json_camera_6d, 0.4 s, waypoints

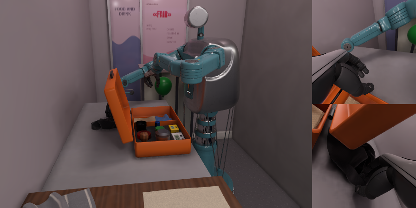R -273 73 1440, -9 97 25, -44 18 -88, 16, tips 15 31 124, 21 64 125, 4 60 125. L -10 -113 1383, 23 75 62, 85 17 -50, 27, tips 15 -26 124, 21 -68 126, 4 -68 125. Base. Camera 1340, 0 -95 -31
{"right": {"position": [-0.273, 0.073, 1.440], "rotation": [0.895, 0.189, -0.403, -0.436, 0.182, -0.882], "gripper": 0.016, "thumb": [0.015, 0.031, 0.124], "index": [0.021, 0.064, 0.125], "middle": [0.004, 0.060, 0.125]}, "left": {"position": [-0.010, -0.113, 1.383], "rotation": [0.481, -0.643, 0.596, 0.847, 0.166, -0.505], "gripper": 0.027, "thumb": [0.015, -0.026, 0.124], "index": [0.021, -0.068, 0.126], "middle": [0.004, -0.068, 0.125]}, "base": [0.000, 0.000, 0.000]}

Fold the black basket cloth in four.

{"right": {"position": [-0.274, 0.074, 1.437], "rotation": [0.896, 0.189, -0.403, -0.435, 0.181, -0.882], "gripper": 0.006, "thumb": [0.015, 0.035, 0.124], "index": [0.021, 0.059, 0.125], "middle": [0.004, 0.052, 0.125]}, "left": {"position": [-0.010, -0.113, 1.383], "rotation": [0.481, -0.643, 0.596, 0.847, 0.166, -0.505], "gripper": 0.026, "thumb": [0.015, -0.026, 0.124], "index": [0.021, -0.068, 0.126], "middle": [0.004, -0.068, 0.125]}, "base": [0.000, 0.000, 0.000]}
